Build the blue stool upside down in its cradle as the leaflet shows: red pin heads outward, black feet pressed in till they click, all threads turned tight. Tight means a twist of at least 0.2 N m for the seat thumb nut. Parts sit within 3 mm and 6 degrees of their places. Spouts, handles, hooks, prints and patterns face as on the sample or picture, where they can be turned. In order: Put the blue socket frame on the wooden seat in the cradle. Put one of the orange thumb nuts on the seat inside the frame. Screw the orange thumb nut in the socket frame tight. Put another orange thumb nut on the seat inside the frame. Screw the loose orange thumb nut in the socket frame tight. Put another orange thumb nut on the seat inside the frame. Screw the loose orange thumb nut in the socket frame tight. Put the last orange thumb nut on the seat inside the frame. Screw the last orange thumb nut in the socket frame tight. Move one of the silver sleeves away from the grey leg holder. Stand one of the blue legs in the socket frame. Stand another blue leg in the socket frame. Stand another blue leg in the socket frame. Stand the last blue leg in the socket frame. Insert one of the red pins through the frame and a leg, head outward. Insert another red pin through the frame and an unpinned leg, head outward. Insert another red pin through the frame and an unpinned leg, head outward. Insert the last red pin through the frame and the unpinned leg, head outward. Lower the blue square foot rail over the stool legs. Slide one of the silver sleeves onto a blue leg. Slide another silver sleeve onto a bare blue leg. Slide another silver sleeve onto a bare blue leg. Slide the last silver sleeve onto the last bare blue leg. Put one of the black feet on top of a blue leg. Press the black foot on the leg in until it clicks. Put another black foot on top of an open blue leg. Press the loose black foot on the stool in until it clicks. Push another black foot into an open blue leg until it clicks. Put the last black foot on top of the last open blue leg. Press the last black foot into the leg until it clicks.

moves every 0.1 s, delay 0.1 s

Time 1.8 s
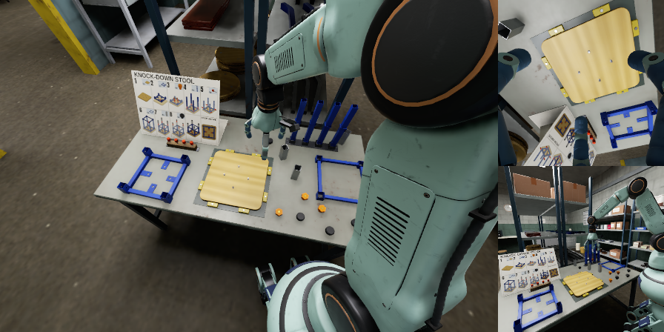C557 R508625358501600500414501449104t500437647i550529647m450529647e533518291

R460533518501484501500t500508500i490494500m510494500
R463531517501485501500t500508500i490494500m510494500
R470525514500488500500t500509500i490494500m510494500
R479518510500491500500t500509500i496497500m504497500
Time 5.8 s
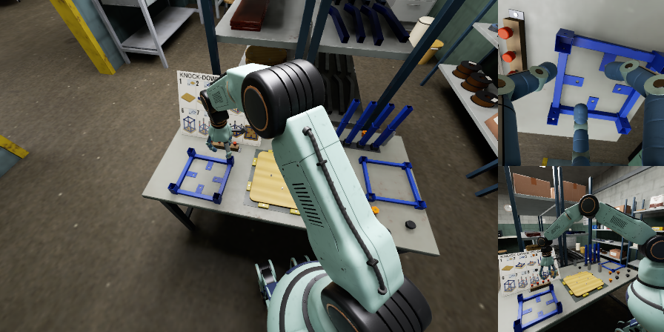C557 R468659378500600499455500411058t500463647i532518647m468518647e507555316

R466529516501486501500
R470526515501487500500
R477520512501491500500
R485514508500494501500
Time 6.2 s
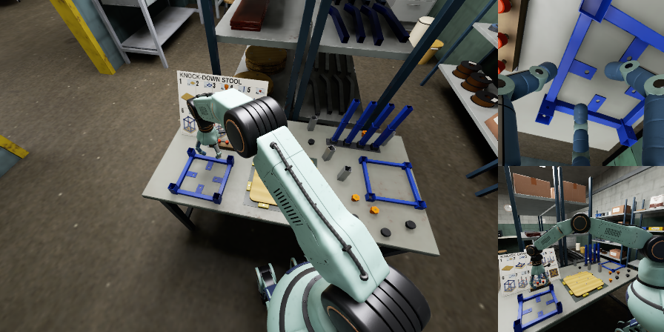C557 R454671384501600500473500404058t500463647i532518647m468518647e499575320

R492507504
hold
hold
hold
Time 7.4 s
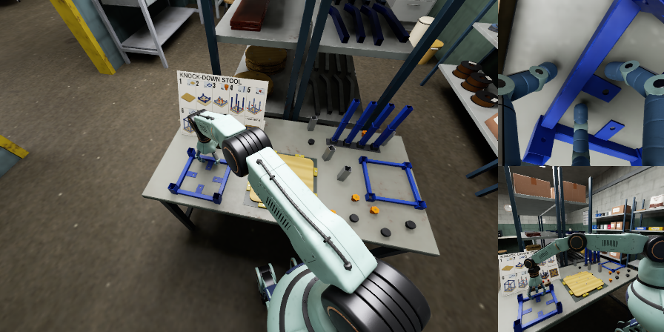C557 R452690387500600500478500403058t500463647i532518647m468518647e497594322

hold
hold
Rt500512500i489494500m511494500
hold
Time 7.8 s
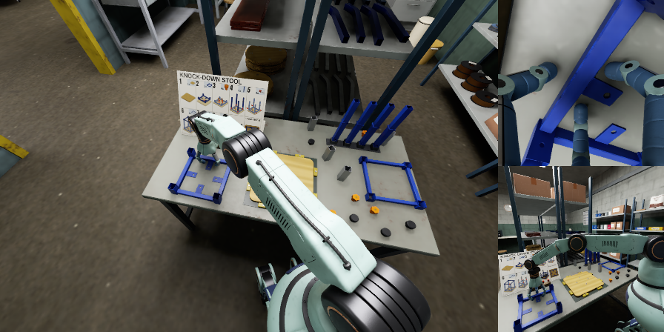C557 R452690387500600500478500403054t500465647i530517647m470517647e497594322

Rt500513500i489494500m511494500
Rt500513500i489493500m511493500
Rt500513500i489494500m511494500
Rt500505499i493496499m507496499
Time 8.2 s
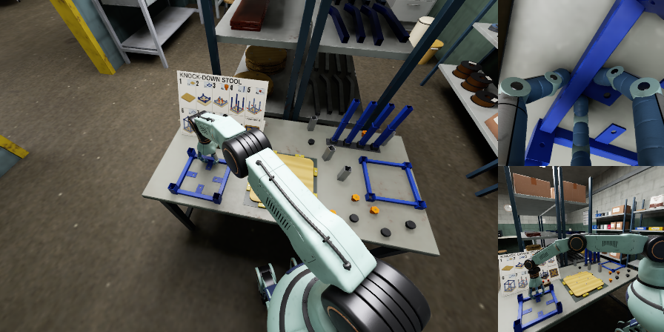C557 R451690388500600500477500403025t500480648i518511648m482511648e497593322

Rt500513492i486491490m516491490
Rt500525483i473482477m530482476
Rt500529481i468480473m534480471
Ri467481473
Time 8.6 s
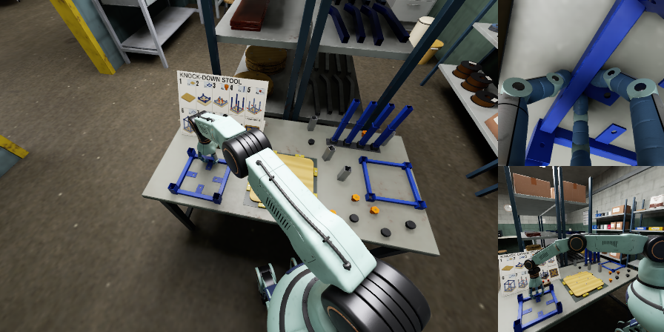C557 R452690387500600500477500403024t500481646i517510646m482510647e497594322

R500494500503500499500t500529481i466480471m536480470
R500485499507500498500t500530481i465480470m536480469
R499475496511500497500t500531479i463479467m538479466
R499467493515500496500
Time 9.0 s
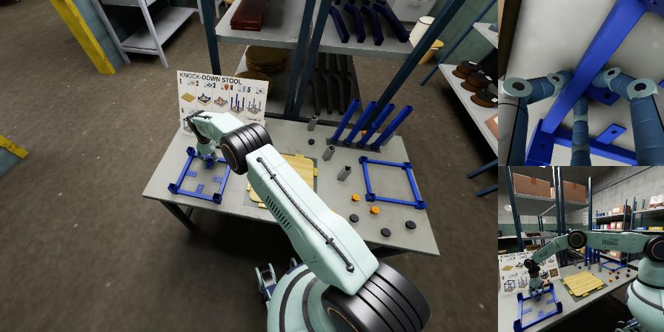C557 R452685387502600509477509403023t500481646i517510646m482510647e496583320

R498465490517500496500
R497466489518500495500
R497468487518500495500
R497469484518500495500
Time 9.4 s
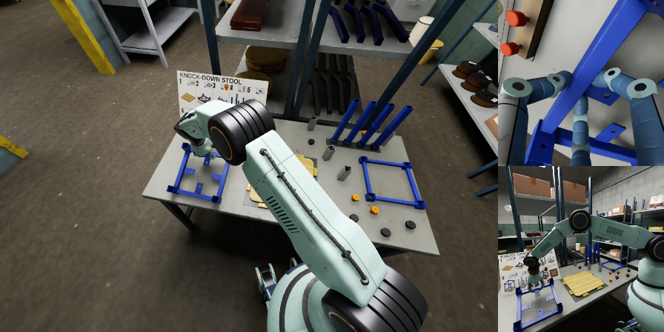C557 R451671383508594534479535409023t500482645i517510646m482510647e494562311

R496471482518500495500
R496473481518500495500
R495474479518500495500
R495475477518500495500
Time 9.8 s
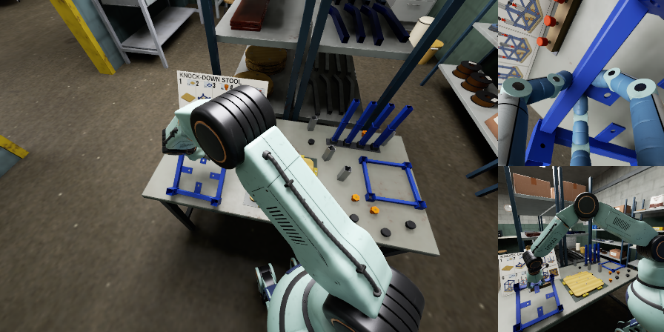C557 R449658376513581558482559421023t500482645i517510646m482510647e492550300

R494477475518500496500
R494478473519500496500
R494480471519501495500
R493482469518501495500
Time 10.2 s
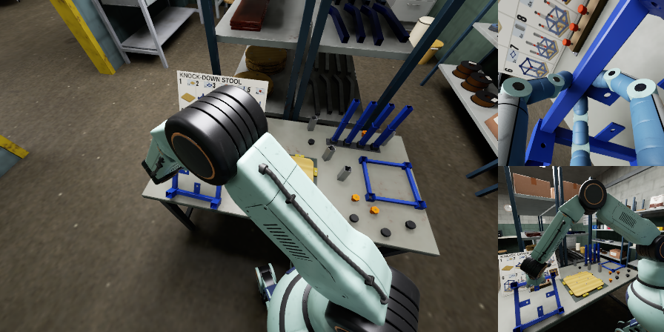C557 R446648364518561577486579440023t500482645i516511646m482510647e487545290

R493484468518500496500
R493485467518500496500
R493484466518500496500
R492481465518500496500
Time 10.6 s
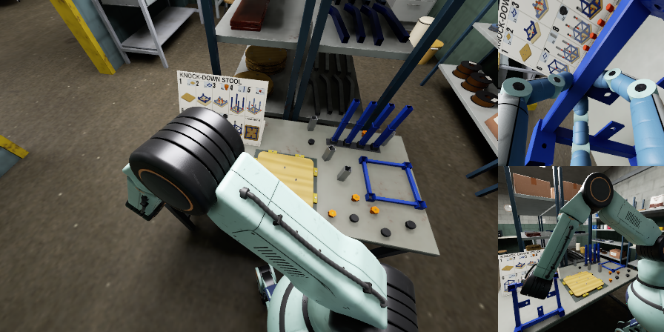C557 R443641350521537590492593464023t500484644i516511647m482511647e479547281

R496478464515500496500t500528482m539477465
R502476464510500497500
R515478476506499499500
R532483495
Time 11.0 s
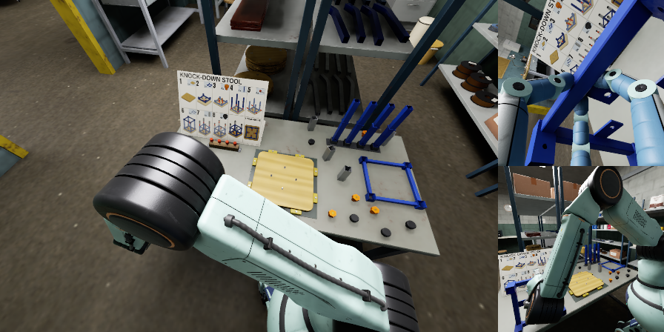C557 R444631336521520596496598480023t500484644i516512647m481511647e477545272

R537489509
R530495512
R517498508
R506499503
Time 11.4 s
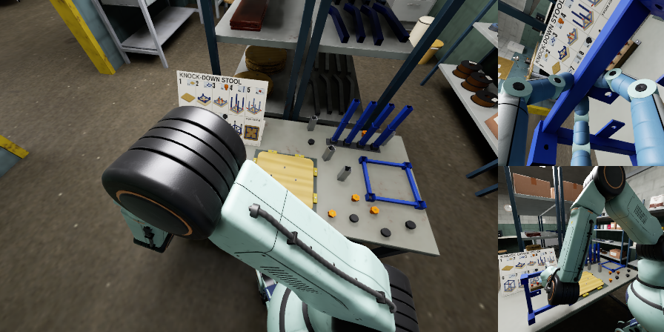C557 R456629340521520596496598480023t500484644i517512647m482511647e483539275

R501499500500500500500
hold
hold
hold
B498496500
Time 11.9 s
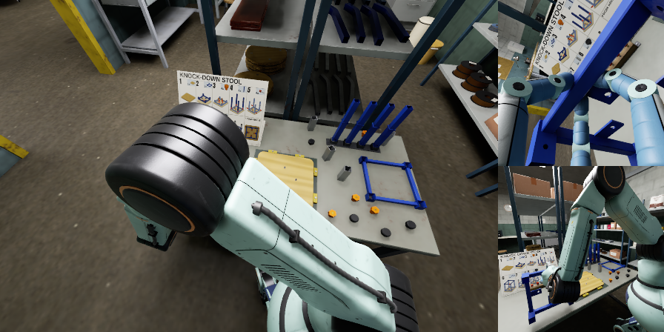C557 R456629340521520596496598480023t500484644i517512647m482511647e483539275

B494491500
B491485500
R503497499 B489480500
B487476501
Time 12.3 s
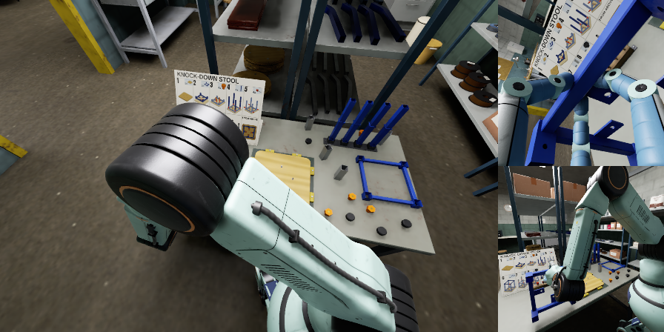C557 R457629340521520596496598480023t500484644i516512647m482511647e484539275

B485473501
B483470501
B481467500
B479465500
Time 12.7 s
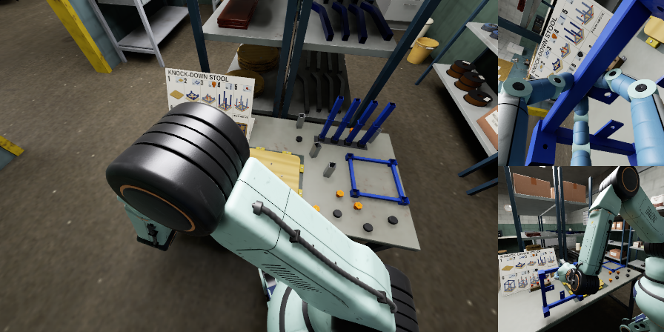C557 R457629340521520596496598480023t500484644i516512647m482511647e484539275

B479463501
R500499499 B479463501
B479463501
B479464500
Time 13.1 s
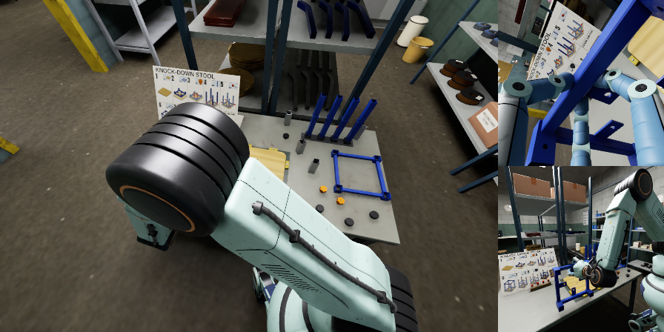C557 R457629340521520596496598480023t500484644i517512647m482511647e483539275

B480466500
B482468500
B484470501
B485473501
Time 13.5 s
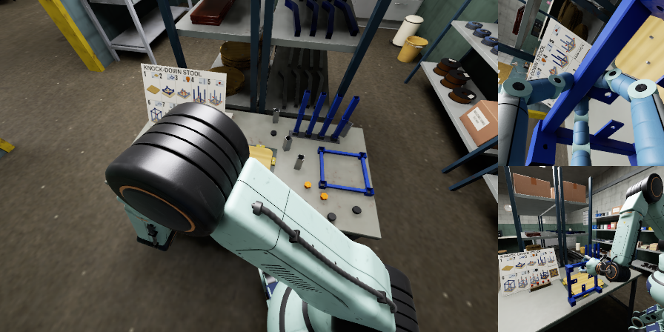C557 R456629340521520596496598480023t500484644i517512647m482511647e483539275

B487478501
B490483500
B492487500
B495491500
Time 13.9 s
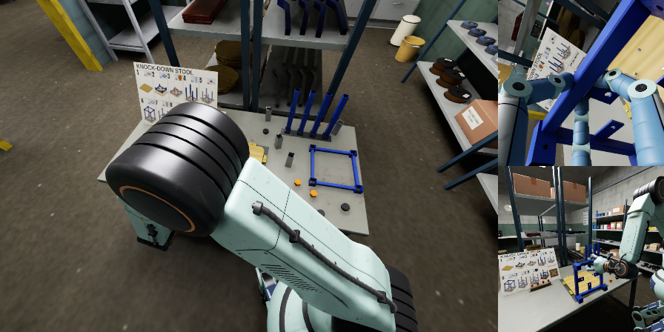C557 R456629340520520596496598480023t500484644i517512647m482511647e483539275

hold
hold
hold
Ri464476467m539478465
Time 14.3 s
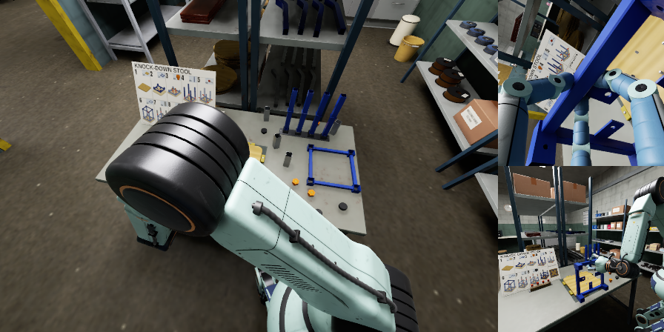C557 R457629340521520596496598480023t500484644i516512647m482511647e484539275

hold
hold
hold
hold
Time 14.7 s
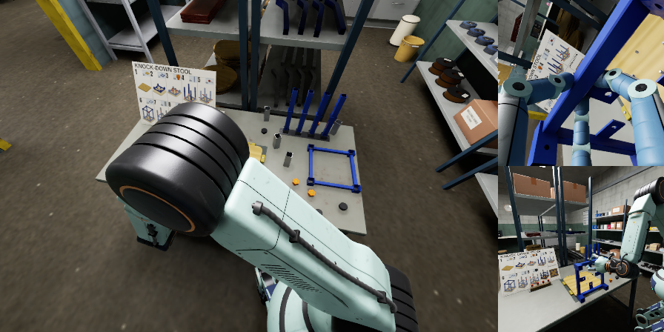C557 R457629340521520596496598480023t500484644i517512647m482511647e483539275

R509500507
R518501515499501500500
R526503523
R528504526500500500500
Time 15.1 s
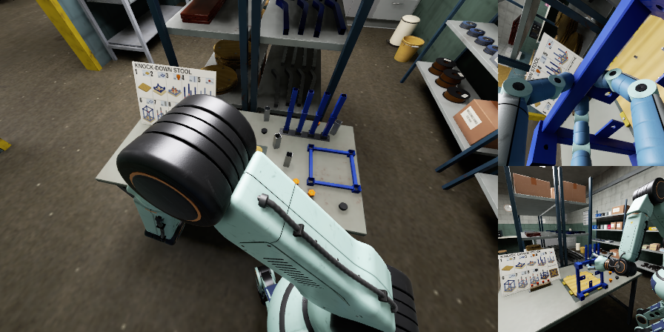C557 R463630346521521595495598480023t500484644i517512647m482511647e486538280

R523503521500499500500
R517502515
R509501507
hold
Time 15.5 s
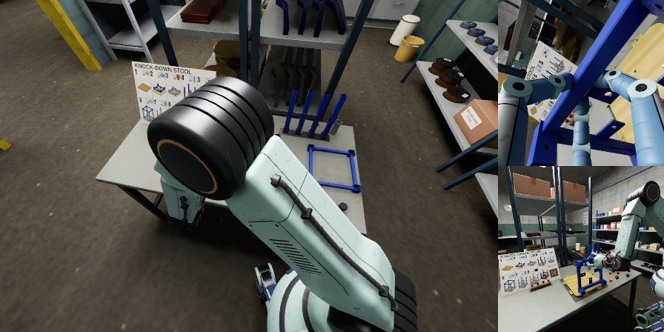C557 R471631353520521596496598480023t500484644i517512647m482512647e490538285

hold
hold
R499504497500499500500
R498510496
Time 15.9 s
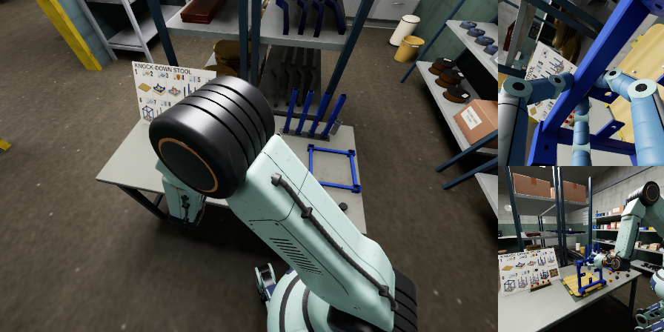C557 R470632353520521596496598480023t500484644i517512647m482511647e489539285

R499509501498499500500
R501505508495499501500
R504501515492500502500
R505501519490500502500
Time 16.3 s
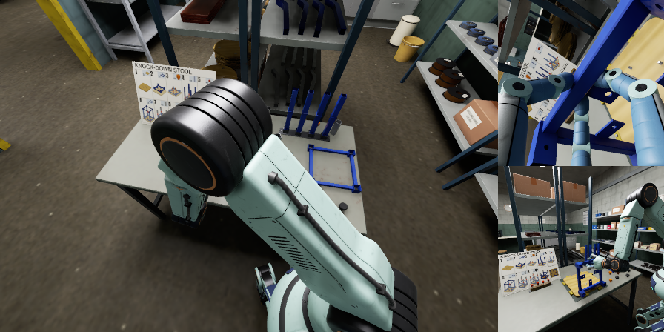C557 R471635356519527594495596473023t500484644i517512647m482511647e491538287

R505503526488500503500
R506506532485500504500
R507510536482500504500
R508514537481500504500
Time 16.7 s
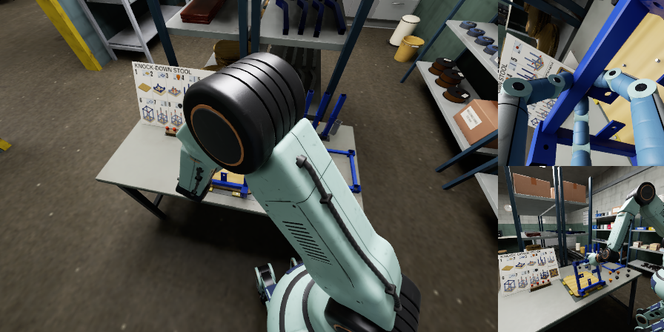C557 R474638369517547586490588454023t500483644i517511647m482511647e500534292

R507518536481500504500
R507520534481500504500
R506522531481500504500
R505524528481500504500
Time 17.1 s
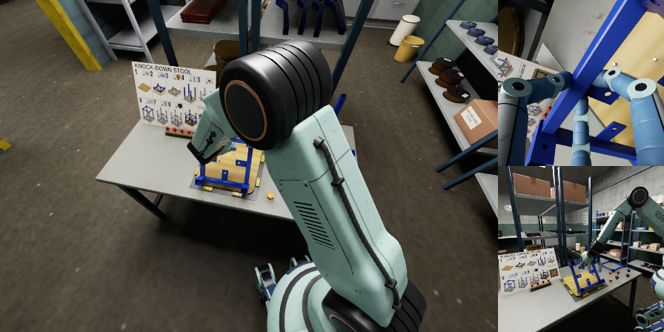C557 R477647384514571569485570431023t500482645i517510647m482511647e507536301

R504526526481500504500
R504527525481499504500
R504529524482499504500
R504530522482500504500
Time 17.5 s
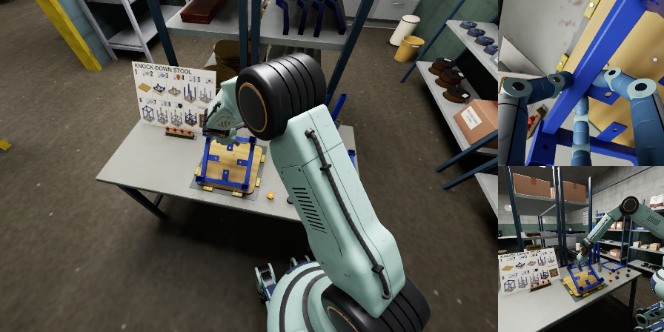C557 R479659394509589545482546413023t500482645i517510647m482511647e510547312

R503528517483500504500
R502525513486499503500
R501520509490499503500
R500514506493499502500
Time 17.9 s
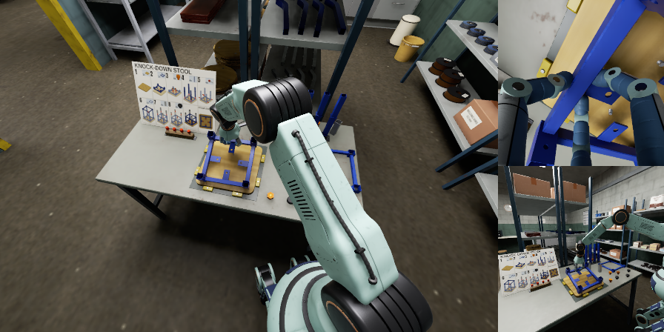C557 R480671400504597524480524405023t500482645i517510647m482511647e511562322

R500507503496500501500
R500502501500500501500
hold
hold
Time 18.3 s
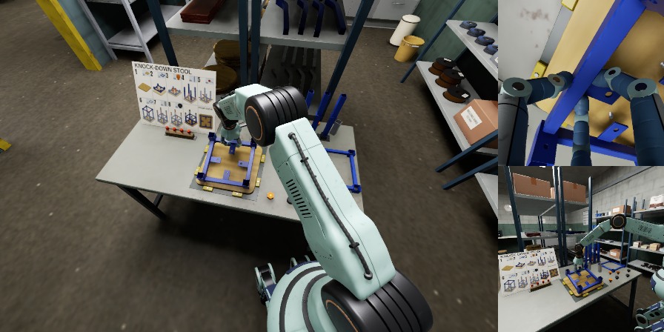C557 R480673401503598520480520404023t500482645i517510647m483511647e512565323

R501504502499500500500
R502509503497501501500
R502510504496501501500
R501508504496500501500
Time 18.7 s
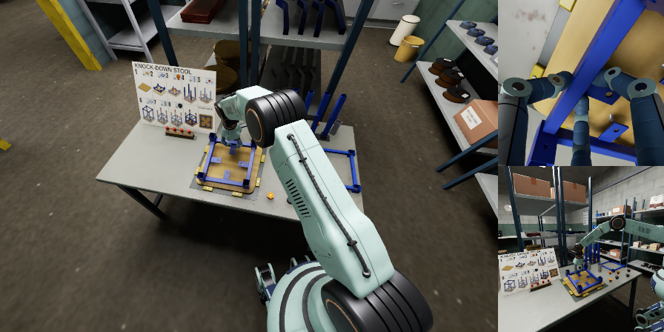C557 R481676401503599515479516403023t500482645i518510647m483511647e512570325

R501504505
R502502505
R502501505501500500500
R501502505500500500500
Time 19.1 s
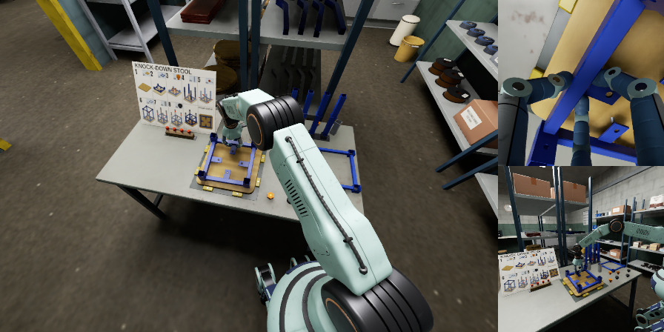C557 R481677403502599513479513403023t500482645i518510647m483511647e512573327

R501504504499501501500
R502506503498501501500
R502508502497501501500
R501509502496501501500
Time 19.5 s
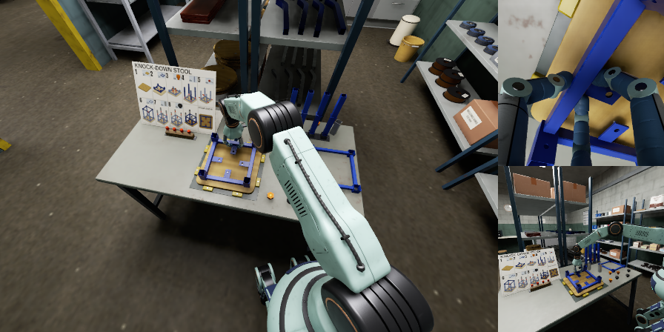C557 R482680404501600508478508403023t500482645i518510647m483511647e513579328

R501510502495501501500
R500511502495500501500
R500511502496500501500
R500509501496500502500
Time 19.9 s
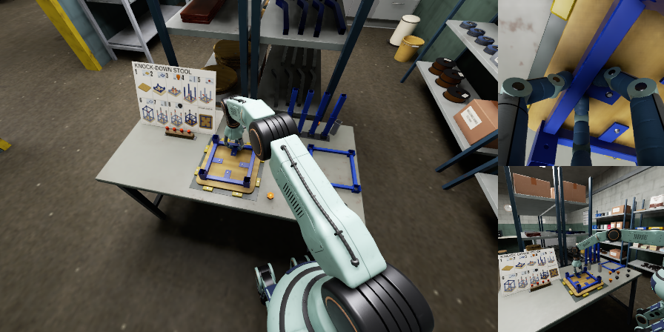C557 R482685404500600499477499403023t500482645i518510647m483511647e514591330

R500505500
hold
hold
R500499500
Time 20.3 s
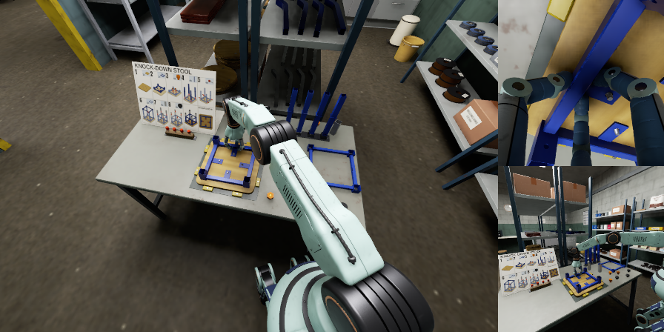C557 R482686405499600497477497403023t500482645i518510646m483511647e514594331

hold
hold
hold
R499501500500500500500t500519490i474486483m526485483
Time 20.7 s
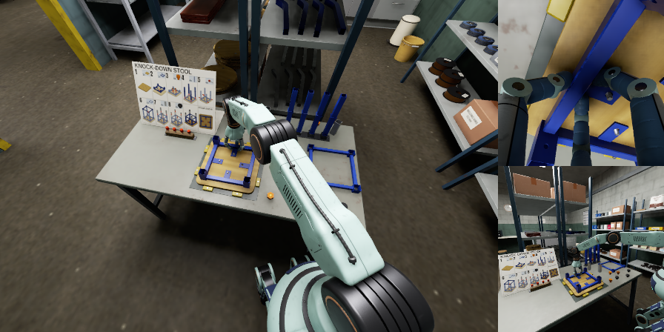C557 R482686404499600497477497403023t500482645i518510646m483511647e514593331

R499502501t500503499i495497498m505497498
R499502500500500500500t500498500i501501500m498501500
R500503500t500496500i503502500m496502500
Rt500492500i508504500m492504500
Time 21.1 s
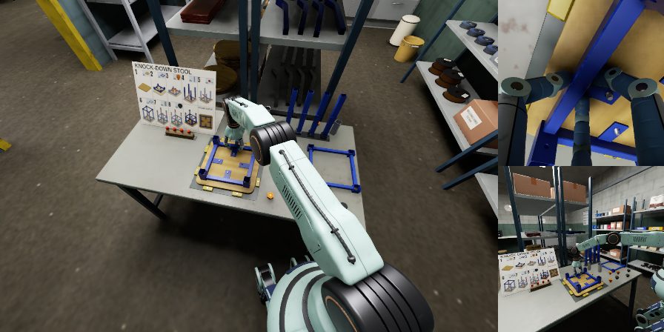C557 R482686405499600497477497403027t500479646i518511646m482512647e514595331

Rt500482501i517508500m483508500
R500501500t500479501i518509500m482508500
Rt500481500i515508499m488505499
Rt500486500i503502500m498501500
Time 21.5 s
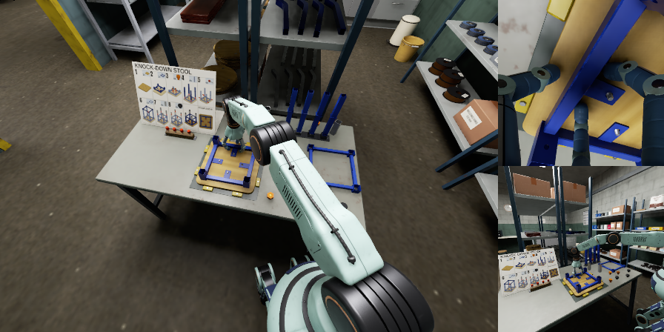C557 R482686405499600497477497403064t500461646i535520646m465520647e514595331

Ri497499500m503499500
Rt500499501i499500500m501500500
Rt500517498i482490495m518490494
Rt500532492i467481485m533481484
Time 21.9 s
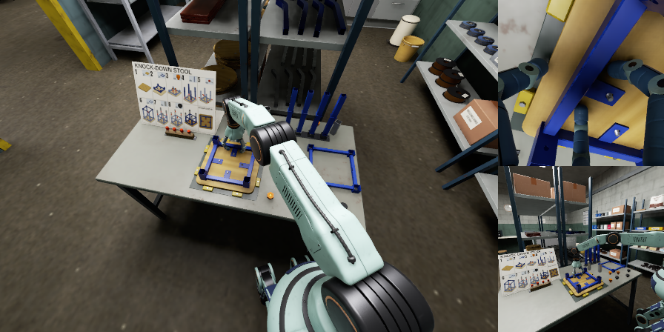C557 R482686405499600497477497403061t500457646i532518646m469518646e514595331

Rt500538485i460477476m539477475
Rt500500501i512506504m487506504
Ri523509509m476510509
R500496500t500499502i530509510m468509510
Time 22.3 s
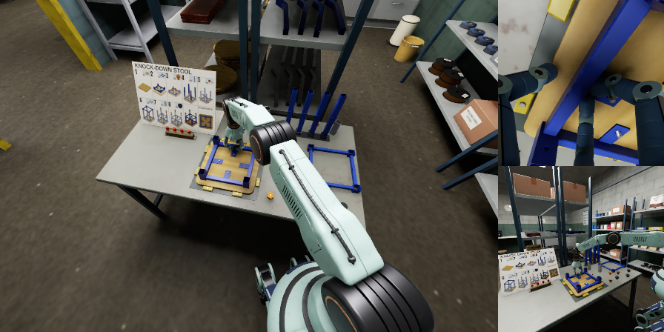C557 R482686405499600498477498403044t500464646i521515644m478516644e514594331

R500489500i521507504m483505503
R502480497i503501500m498499500
R507473490500502501500i496498499m504498499
R511468482500503501500t500500499i493498498m505498499
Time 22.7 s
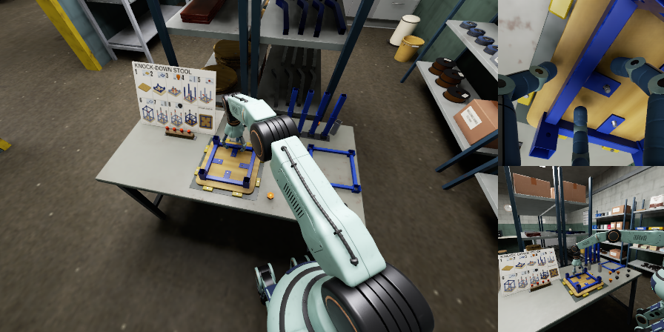C557 R483679403498600497476497403064t500463647i536520648m465520647e515584330

R514466475500504501500i496498499
R514467473500505501500
R511468473500505501500
R508472477500504500500
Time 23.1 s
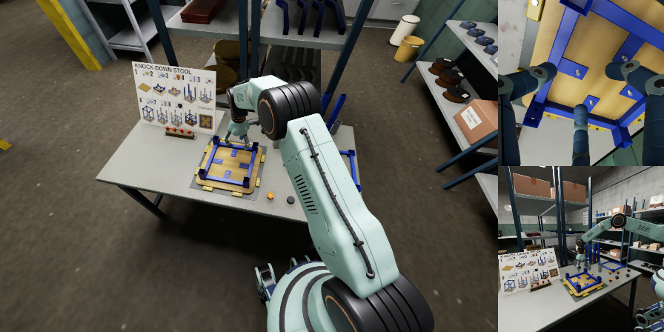C557 R488664392496600499470498405059t500463646i532519646m467519647e519558323

R506478483500503500500
R503486489499502500500
R501493495499501500500
hold
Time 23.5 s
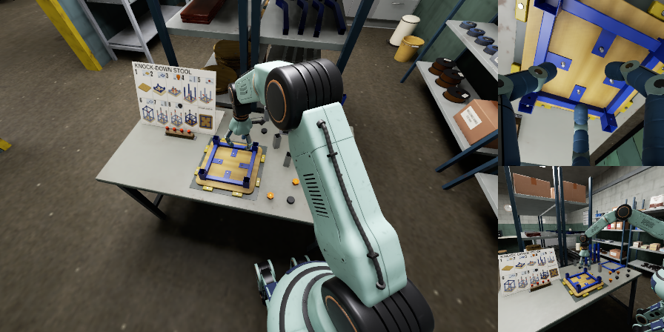C557 R490658386496600499467498406059t500463646i532518646m467519647e521549319

hold
hold
B499498500
B497495500
B494491500
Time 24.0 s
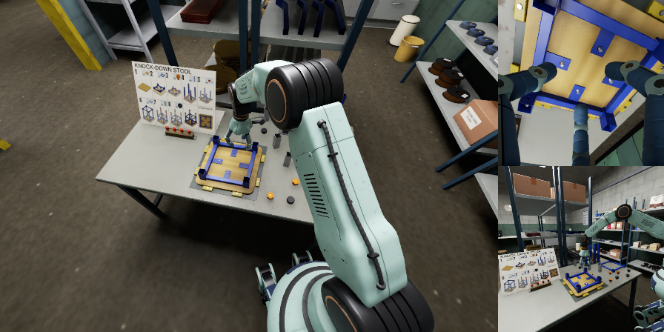C557 R490658386496600498467497406059t500463646i532518646m467519647e521550319

B492486500
B489482500
B487478500
B485475500
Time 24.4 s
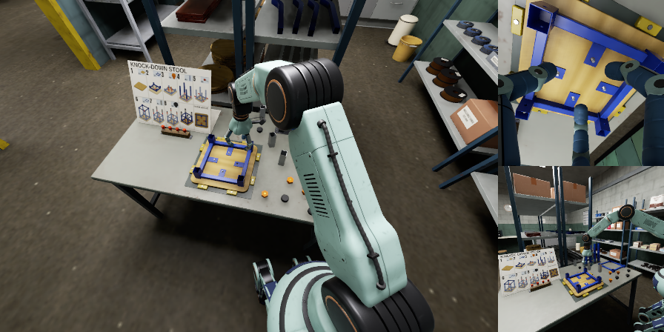C557 R490658386496600498467497406059t500463646i532518646m467519647e521550319

B483472500
B481469500
B481467500
B480465500
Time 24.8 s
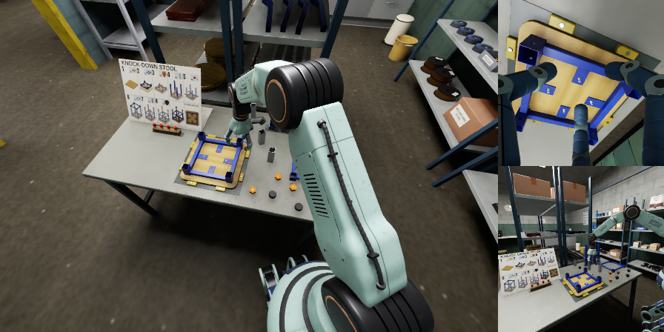C557 R490658387496600499467497406059t500463646i532518646m467519647e521550319

B478463500
B477462500
B477461500
B477462500
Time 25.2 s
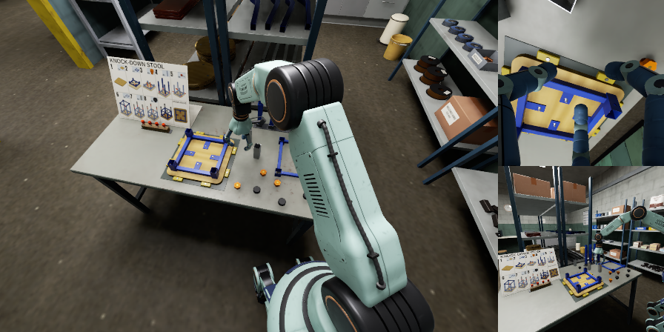C557 R490657387496600499467497406059t500463646i532518646m467519647e520550319

B478463500
B478464501
B479465501
B480467500
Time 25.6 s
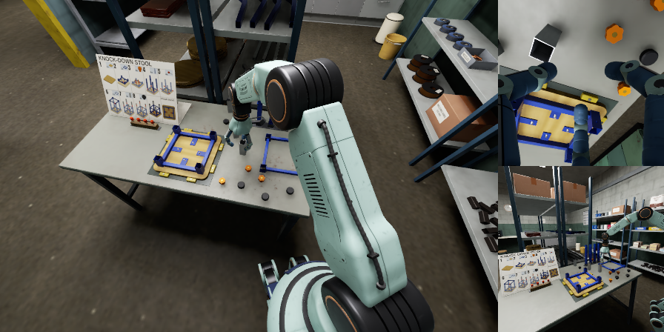C557 R490658387496600499467497406059t500463646i532518646m467519647e521550319

B482470500
B484473500
B486476500
B487479500
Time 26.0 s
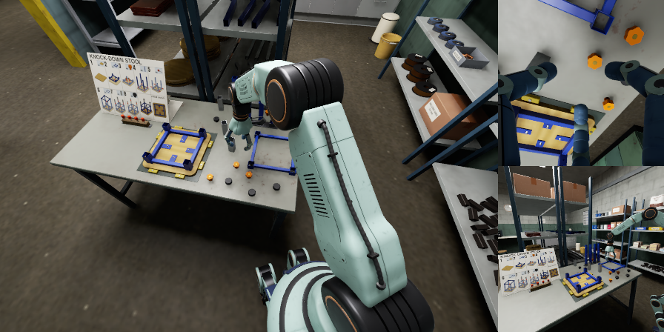C557 R490658387496600499467497406059t500463646i532518646m467519647e521550319

B490483500
B492487500
B495491500
B497495500
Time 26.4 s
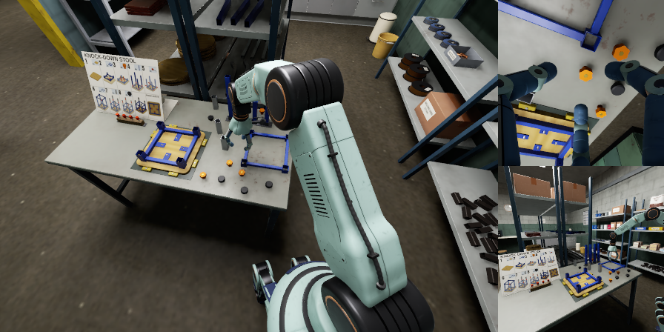C557 R490658387496600499467497406059t500463646i532518646m467519647e520550319

B500497500
B502495500
B503489500
B504483500
